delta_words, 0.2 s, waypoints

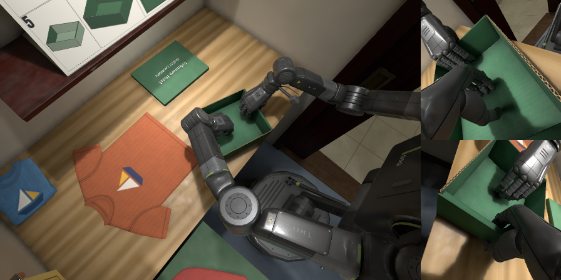R 225 830 440, 13 99 6, -87 14 -47, 11, tips 15 36 123, 21 62 124, 5 62 123, -12 63 121, -28 62 109. L 92 839 341, 0 100 0, -88 0 -48, 36, tips 16 -22 125, 22 -72 126, 4 -72 125, -13 -73 122, -27 -75 109. Base. Camera 857, 6 93 36, 100 -6 0

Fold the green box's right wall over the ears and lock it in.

R up 12 tipnear 1 tipleft 1 open 6t500496501i499503500m500503500r500502500l500504500 L right 1 down 15 near 4 tipaway 0 open 1t500500500i500498500m500500501r500501500l500500500 B500500500
